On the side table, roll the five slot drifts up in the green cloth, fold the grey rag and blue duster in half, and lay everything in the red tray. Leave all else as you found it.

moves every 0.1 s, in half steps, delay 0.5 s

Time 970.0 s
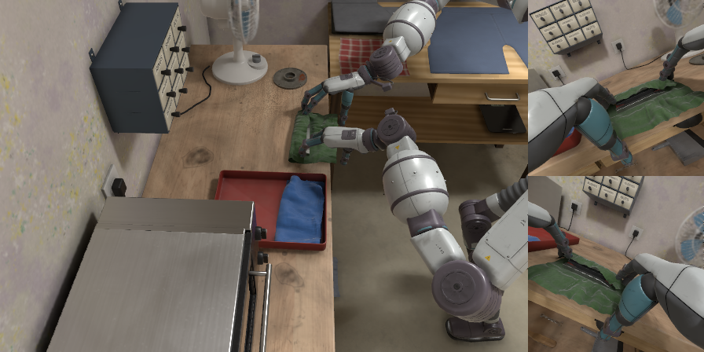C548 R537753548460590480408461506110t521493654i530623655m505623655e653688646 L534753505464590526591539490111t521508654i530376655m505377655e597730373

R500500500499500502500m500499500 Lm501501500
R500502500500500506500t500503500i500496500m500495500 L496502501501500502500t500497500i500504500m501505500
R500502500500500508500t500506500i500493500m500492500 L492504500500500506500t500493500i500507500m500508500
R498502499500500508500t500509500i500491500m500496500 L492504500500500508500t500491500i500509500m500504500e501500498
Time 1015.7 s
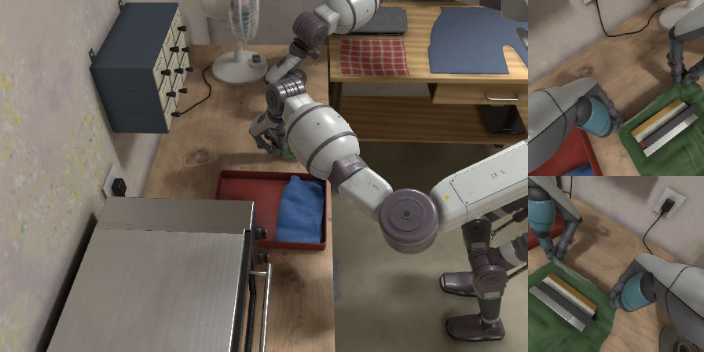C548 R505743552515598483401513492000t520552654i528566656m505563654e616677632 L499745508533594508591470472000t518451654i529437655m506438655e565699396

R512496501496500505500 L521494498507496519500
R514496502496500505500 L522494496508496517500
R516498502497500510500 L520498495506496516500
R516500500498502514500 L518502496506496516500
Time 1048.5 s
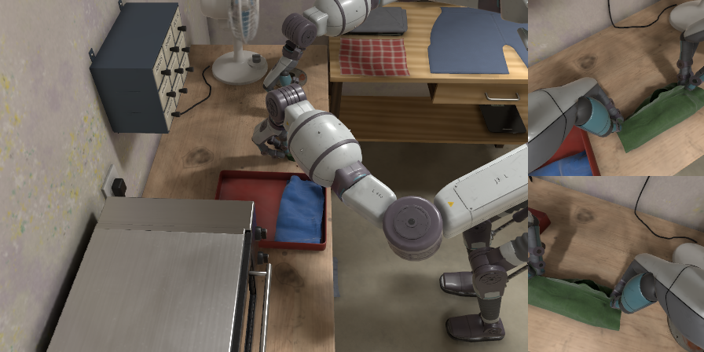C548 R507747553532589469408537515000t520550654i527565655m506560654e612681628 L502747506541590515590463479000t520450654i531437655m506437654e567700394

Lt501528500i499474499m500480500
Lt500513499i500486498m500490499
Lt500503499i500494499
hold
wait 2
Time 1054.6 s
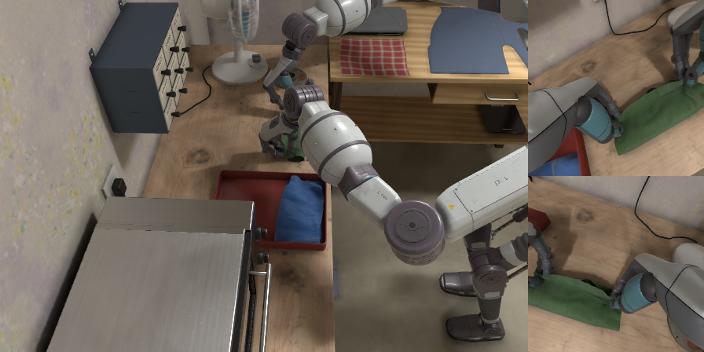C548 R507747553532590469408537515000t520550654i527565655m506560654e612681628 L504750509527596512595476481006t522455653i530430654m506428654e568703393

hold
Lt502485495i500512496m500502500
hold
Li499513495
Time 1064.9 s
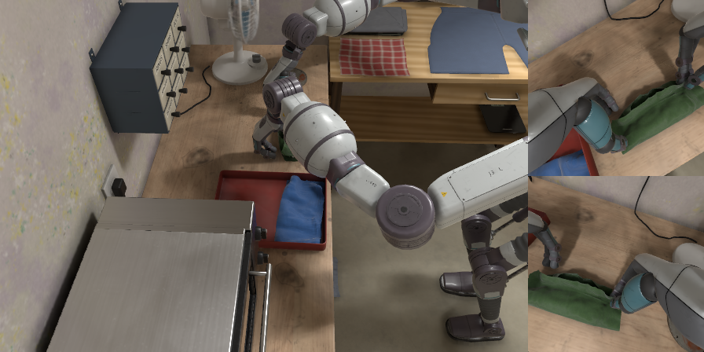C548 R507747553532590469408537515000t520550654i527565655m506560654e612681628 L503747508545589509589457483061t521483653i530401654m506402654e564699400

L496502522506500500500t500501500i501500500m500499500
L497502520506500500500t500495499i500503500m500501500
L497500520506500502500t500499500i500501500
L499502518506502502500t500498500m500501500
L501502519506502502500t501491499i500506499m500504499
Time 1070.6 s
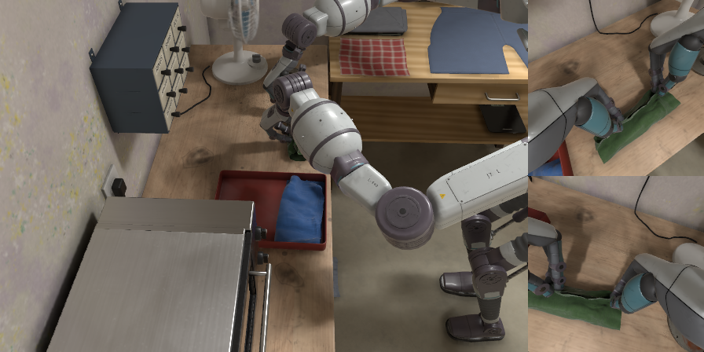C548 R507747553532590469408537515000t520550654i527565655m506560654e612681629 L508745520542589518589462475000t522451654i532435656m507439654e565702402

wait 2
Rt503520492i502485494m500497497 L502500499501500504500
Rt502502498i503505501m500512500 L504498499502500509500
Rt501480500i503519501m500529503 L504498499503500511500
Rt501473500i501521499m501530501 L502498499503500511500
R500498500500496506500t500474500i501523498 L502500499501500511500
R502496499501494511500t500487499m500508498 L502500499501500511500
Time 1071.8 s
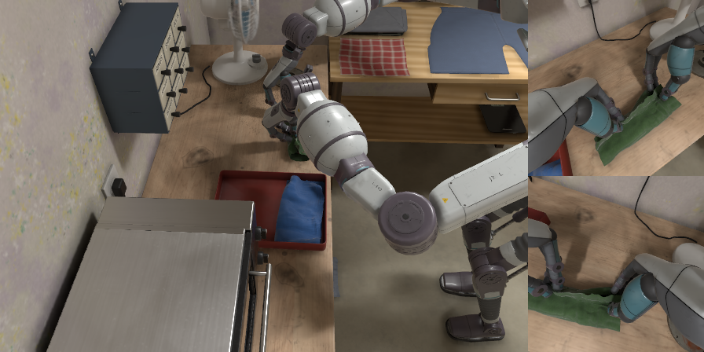C548 R506747553531590469408536514041t521527653i530586655m506590655e612681629 L508744520534592519592471475000t522451654i532435656m507439654e566703399

R501500498500494506500 L502500499504498509500e506500485
R497500497498494499500 L502500499504500509500
R495502496497494495500 L502500499503500511500
R495504496498494493500 L502502499501500511500
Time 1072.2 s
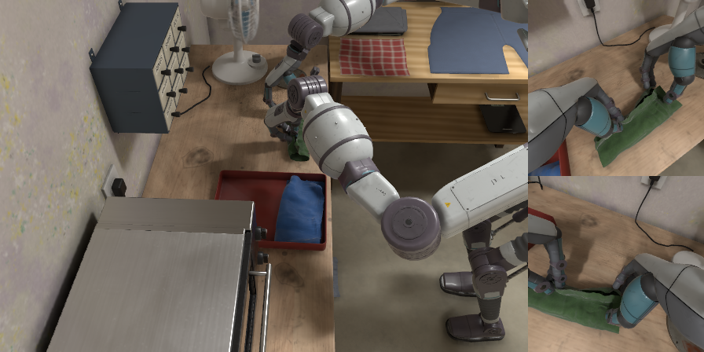C548 R507746553522593472404526510050t521523653i530593655m506593654e616680631 L509744520527594522594479474000t522451654i532436656m507439654e568705396

R494500498500494494500 L502500501502500509500
R496500499499496496500 L502498501502500509500
R497502497499496496500 L502500499502500507500
R497502497498494493500
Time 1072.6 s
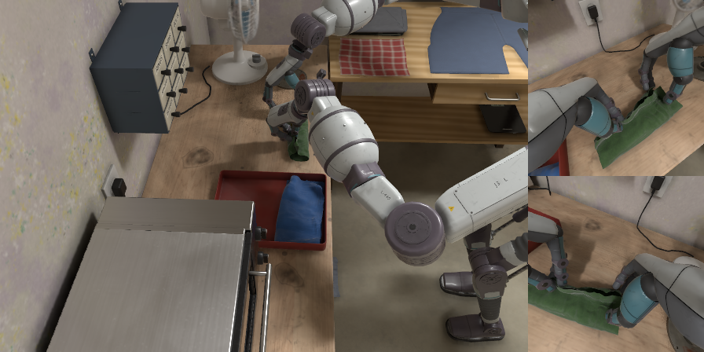C548 R506746552522593472403525505050t521523653i530593655m506593654e616680631 L509744520520595524596487474000t522451654i532436655m507439654e569706393

R496502493498494493500
R496504491500494494500
R497504489500494492500
R499502489500494492500
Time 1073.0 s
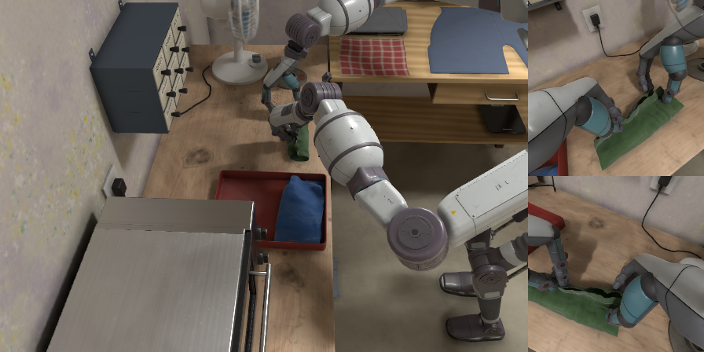C548 R506746552527592472404529502050t521523653i530593655m506593654e613681630 L509744520514596525596493474000t522451654i532436655m507439653e570707391

R499502489500496492500
R499502489500496494500
R497504489500494494500
R497504489500494494500
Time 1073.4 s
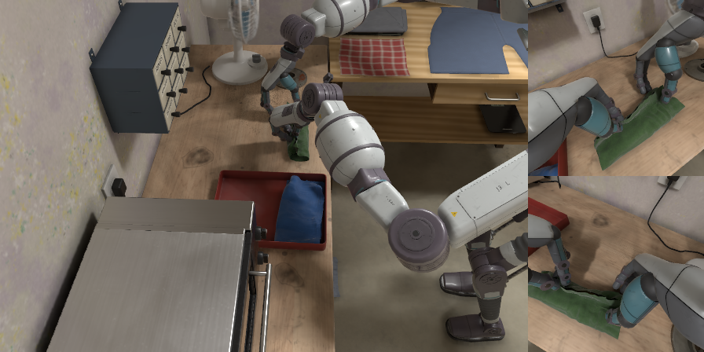C548 R505747550533590473406534497050t521523653i530593655m506593654e610681627 L509744520513596525596493474000t522451654i532436655m507439653e570707391

R498502491499496496500
hold
hold
R502500499t500504500i500497500m500499500
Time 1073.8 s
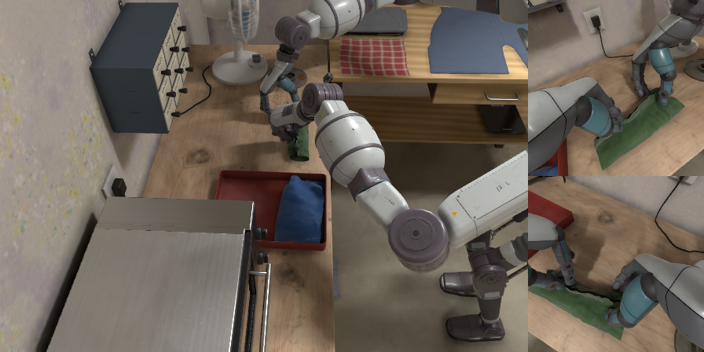C548 R505747548539588474408539493050t521523653i530593655m506593654e607682624 L509744520513596525596493474000t522451654i532436655m507439653e571707391

R505502497t500507500i500494500m500495500
R505502497499502502500t500510500i500491500m500492500 L500500500
R505502497t500511500i500490500m500490500
R505500497t500504500i500494500m500495500
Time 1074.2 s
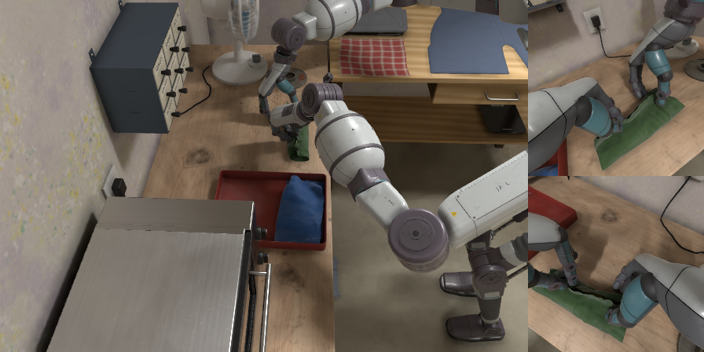C548 R505748547541587474409540492050t521523653i530593655m506593654e605682623 L509744520513596525596493474000t522451654i532436655m507439653e570707391

R505500497t500504500i500495500m500495500
R505500497t500502499i500497499m500499500
R505500497t501511497i500492498m500496499
R505500497499500502500t501518495i500487496m500494498
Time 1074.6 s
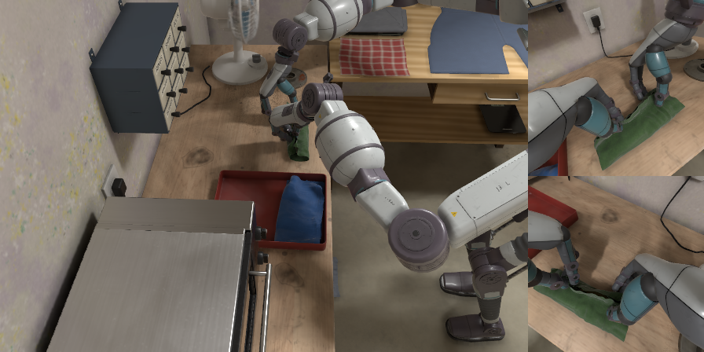C548 R506748546540588474409540492031t522533653i530584655m506585654e606682624 L509744520513596526596493474000t522451654i532436655m507439653e570707391

R505500497t501518495i500488497m500494498
R504500499m500495499
Rt500502500i500498500m500498500
Rt500498501i500499500m500500501
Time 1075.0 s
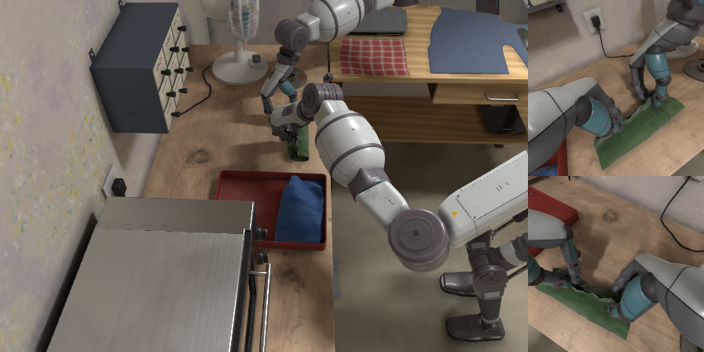C548 R507748545540588474408540492020t522538652i530578654m506581654e607682624 L509744520513596526596493474000t522451654i532436655m507439653e571707391

Rt500496502i500500501
Rt500495502i500501501
Rt499495502i500502501m500500501
hold
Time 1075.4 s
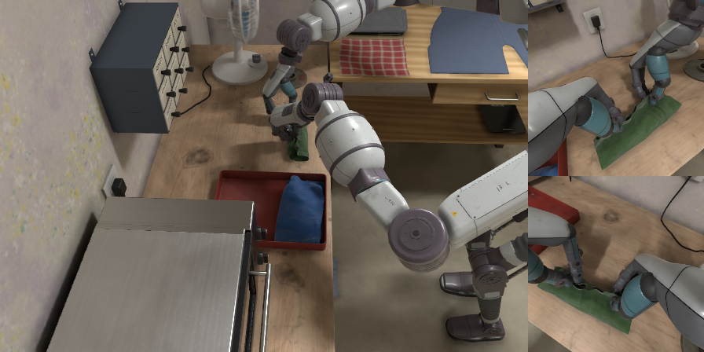C548 R508748545539588474408539492001t522551649i530569652m506574652e607682625 L509744520513596526596493474000t522451654i532436655m507439653e571707391

hold
Rm500499500
Rt501504499i500497499m500498499
Rt501511497i500492498m500496499
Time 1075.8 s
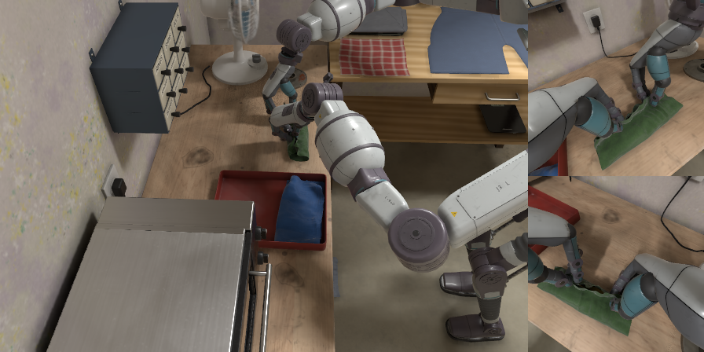C548 R508748545539588473408539492006t522546652i530570653m506575654e607682625 L509744520513596525596493474000t522451654i532436655m507439653e571707391

Rt502517494i500489496m500494498
hold
Rt501513495i499491497m500496499
hold
Ri499490497
Rt502514495i500489496m501498499
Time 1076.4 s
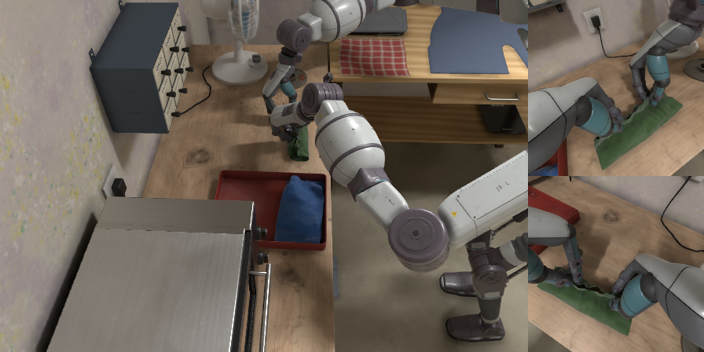C548 R508748545539588473408539492000t522550651i530568653m506571653e607682625 L509744520513596525596493474000t522451654i532436655m507439653e571707391

hold
hold
Rm500499500
hold
hold
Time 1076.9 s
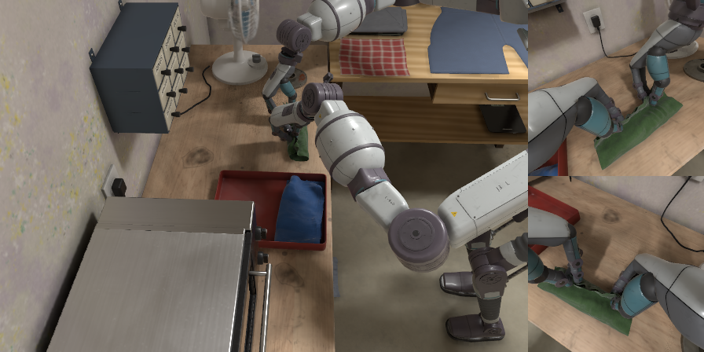C548 R508748545539588473408539492000t521550651i530567653m506567652e607682625 L509744520513596525596493474000t522451654i532436655m507439653e571707391

Rt502514495i499489496
hold
hold
R502496499i499488496m500499500
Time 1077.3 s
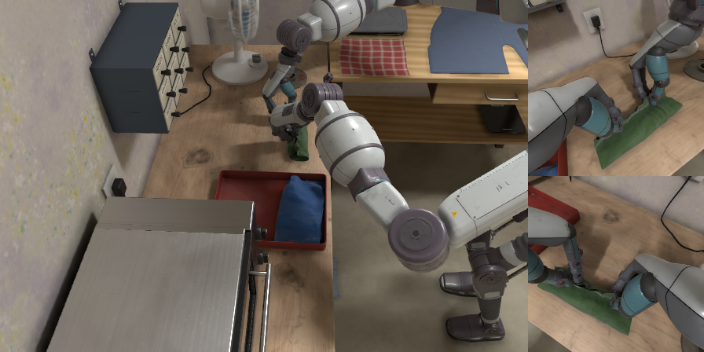C548 R508748545539588473408539492000t521551651i530567653m506566652e607682625 L509744520513596525596493474000t522451654i532436655m507439653e571707391

R502494499 L500498500
R502494501t502515495
R502496501i500488495m500498499 L500498500
R502494499i500487495 L500498500
R502494499t503516494 L500496500
R504494501
R504494501 L500498500
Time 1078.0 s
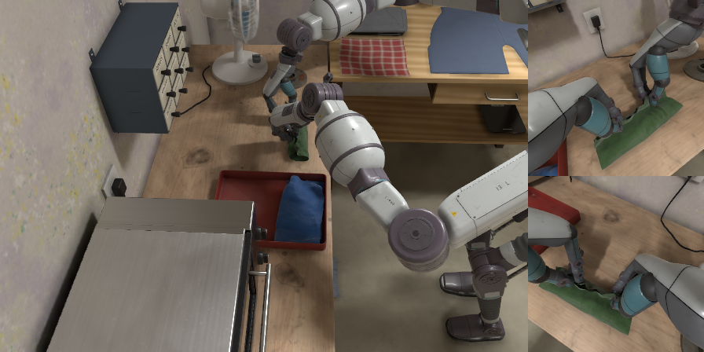C548 R508747545539588473408539492000t521551651i529567654m506566652e608682625 L509744520513596526596493474000t522451654i532436655m507439653e570707391

R502494501 L500498500
R502496499 L500496500
hold
R502498501
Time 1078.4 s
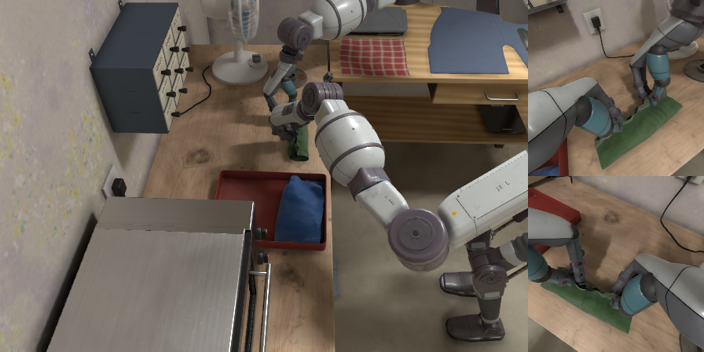C548 R509746545539588473408539492000t521551651i531567654m506566652e608682625 L509744520513596526596493474000t522451654i532436655m507439654e570707391

hold
hold
hold
hold
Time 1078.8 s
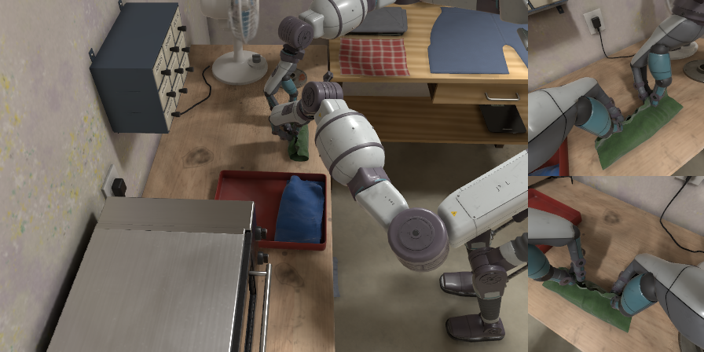C548 R509745545539588473408539492000t521551651i531567654m506566652e608681626 L509743520513596526596493474000t522451654i532436655m507439654e570706391

hold
R502498501 L502498501
R502496499 L502496501
R504494499 L502494499
R504494499 L502494499
R504494501e501490504 L502494499
R504494499 L504494501
R504494499
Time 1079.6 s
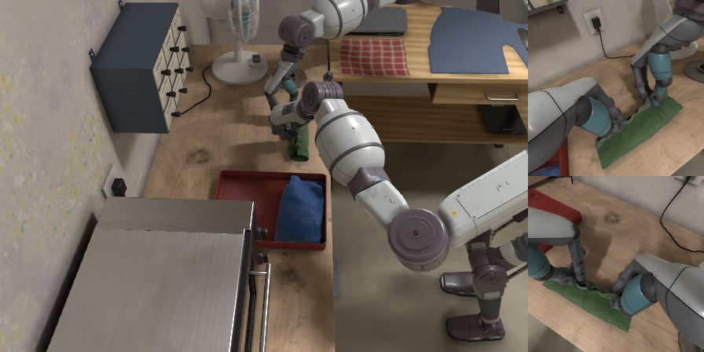C548 R509745545539588473408539492000t521551651i531567654m506566652e609681626 L509743520513596526596493474000t522451654i532436655m507439654e570706391

R504494501 L502496501
L502496501
hold
hold
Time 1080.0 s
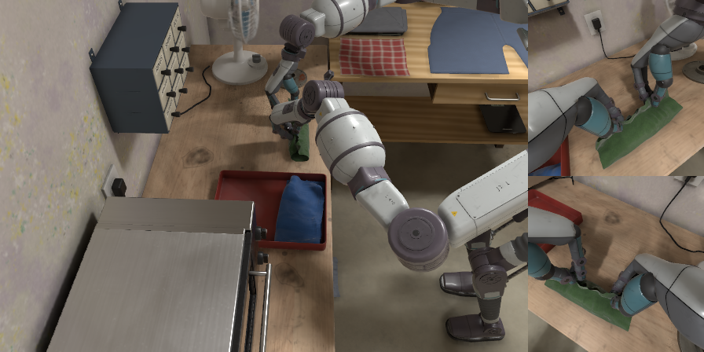C548 R510744545539588474408539492000t521551651i531567654m506566652e609680627 L510742520513596526596493474000t522451654i532436655m507439653e570706391

hold
hold
hold
hold
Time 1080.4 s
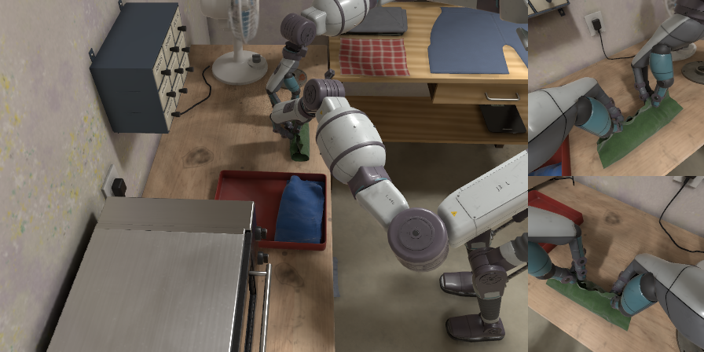C548 R511743545539588473408539492000t521551651i531567654m506566652e609679627 L510741520513596526596493474000t522451654i532436655m507439654e570706391

R502498499 L501498498
R502496499 L502494499
R502494499 L502492501
R504494499 L502492501
R504496501 L502494501
R502496501 L502494499
R502496499 L502494499
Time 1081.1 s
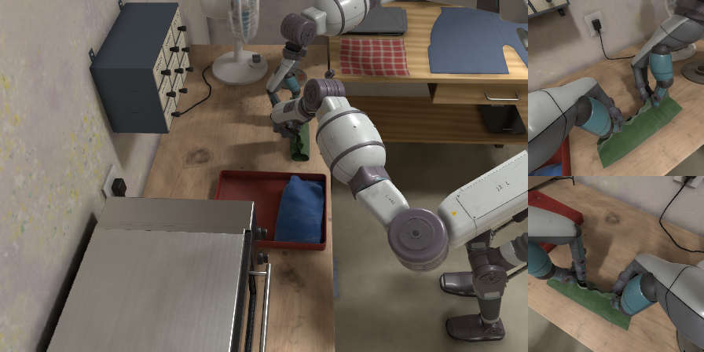C548 R511743545539588474408539492000t521551651i531567654m506566652e609679627 L510741520513596526596493474000t522451654i532436655m507439654e570706390

R504496499 L501494498
L500494500
R500498500
hold
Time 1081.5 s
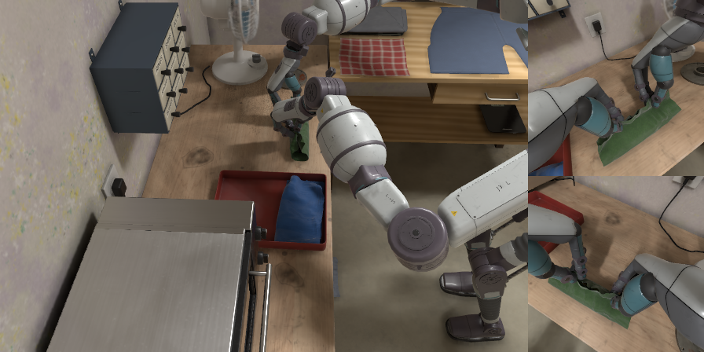C548 R512742545539588473408539492000t521551651i531567654m506566652e610679627 L511740520513596526596493474000t522451654i532436655m507439654e570706390

hold
hold
hold
hold
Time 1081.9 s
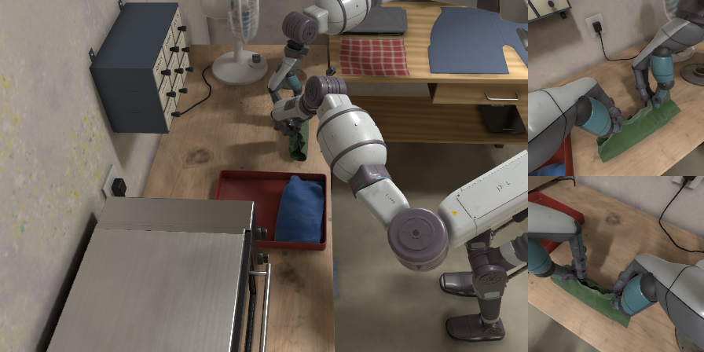C548 R512742545539588474408539492000t521551651i531567654m506566652e610679628 L511739520513596526596494474000t522451654i532436655m507439654e570705390

R502496501 L502498501
R502494499 L502496499
R502494499 L502494499
R502494501 L502492499
R502494501 L504494501
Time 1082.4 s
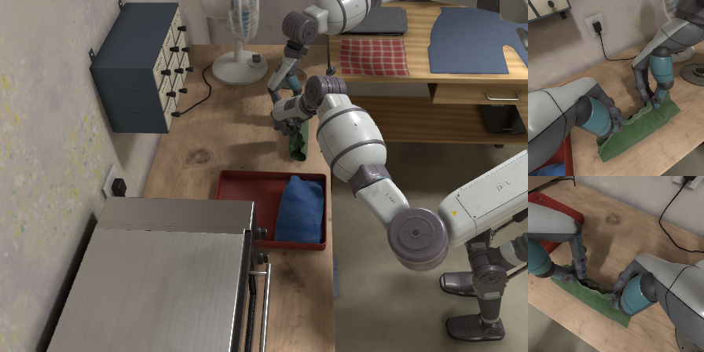C548 R512742545539588473408539492000t521551651i531567654m506566652e610679628 L511739520513596526596493474000t522451654i532436655m507439654e570705390

R502494501 L504494501
R504494501 L502494501
R502494501 L502492499
hold
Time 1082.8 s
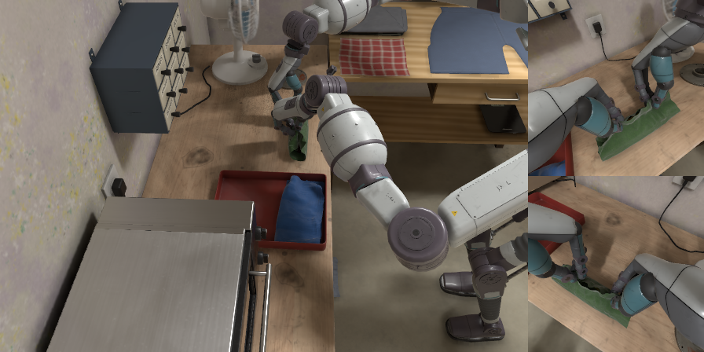C548 R513741545539588474408539492000t521551651i531567654m506566652e610679628 L511738520513596526596493474000t522451654i532436655m507439654e570705390

R501498498
hold
hold
hold
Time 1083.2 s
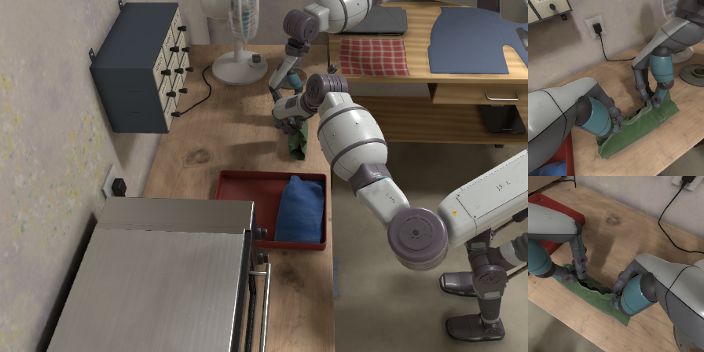C548 R513740545539588473408539492000t521551651i531567654m506566652e611678628 L512737520513596526596493474000t522451654i532436655m507439654e570705390

hold
hold
R500496500 L500496500
hold
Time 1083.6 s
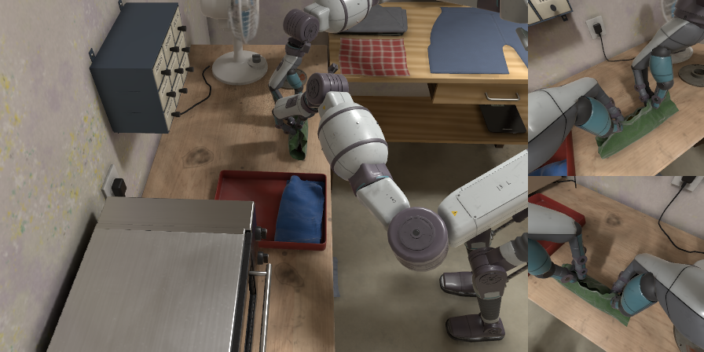C548 R513740545539588474408539492000t521551651i531567654m506566652e610678628 L512737520513596526596493474000t522451654i532436655m507439654e570705390

R500494500 L500494500
R502494501 L500494500e496490499
R500492500 L500492500
R500494500 L500492500
R500494500 L502494501
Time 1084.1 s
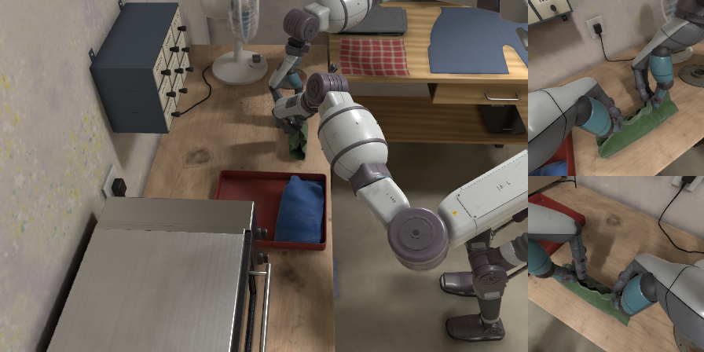C548 R513739545539588473408539492000t521551651i531567654m506566652e610678628 L512737520513596526596493474000t522451654i532436655m507439654e569705390

L500494500
hold
R502498501
hold
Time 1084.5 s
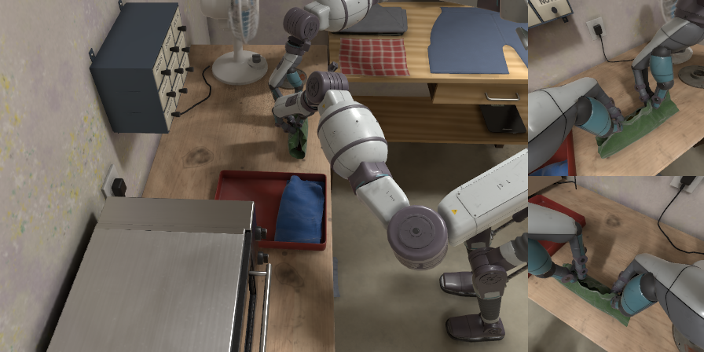C548 R513738545539588473408539492000t521551651i531567654m506566652e610678628 L512736520514596526596493474000t522451654i532436655m507439654e569703390

R500498500
hold
hold
hold
